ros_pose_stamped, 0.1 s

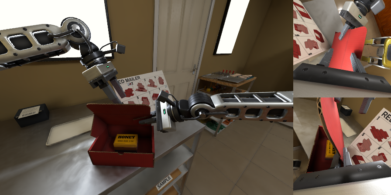R 442 5 1013, 33 81 -49, 84 -1 55, 8. L 440 81 1109, -2 -44 -90, -100 3 0, 55. Base. Camera 132 -3 1258, 90 -2 -43, -3 -100 0
right_pose: {position: {x: 0.4419, y: 0.0046, z: 1.0131}, orientation: {x: -0.516, y: -0.691, z: -0.490, w: 0.127}}
right_gripper: {position: 0.0084}
left_pose: {position: {x: 0.4399, y: 0.0814, z: 1.1094}, orientation: {x: 0.678, y: -0.699, z: 0.157, w: 0.164}}
left_gripper: {position: 0.0547}
base: {forward: 0.0000, left: 0.0000, turn_left: 0.000}

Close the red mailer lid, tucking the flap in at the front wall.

right_pose: {position: {x: 0.4418, y: 0.0046, z: 1.0121}, orientation: {x: -0.517, y: -0.692, z: -0.488, w: 0.127}}
right_gripper: {position: 0.0000}
left_pose: {position: {x: 0.4158, y: 0.0746, z: 1.0916}, orientation: {x: 0.681, y: -0.702, z: 0.145, w: 0.152}}
